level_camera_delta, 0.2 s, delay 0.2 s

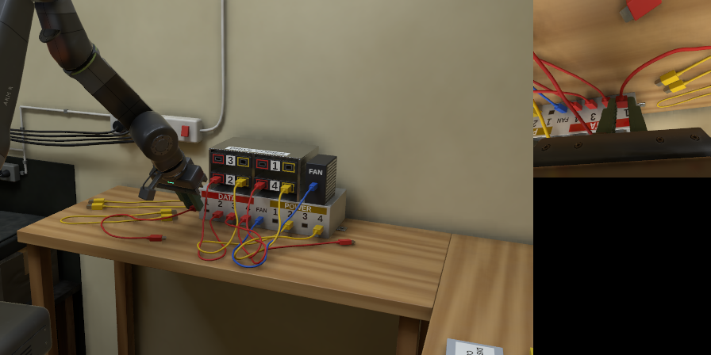R -154 435 1310, 28 80 53, -89 0 46, 16. Camera 494, 1 27 96, 100 -2 0

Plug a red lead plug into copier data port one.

R509523516505487498484
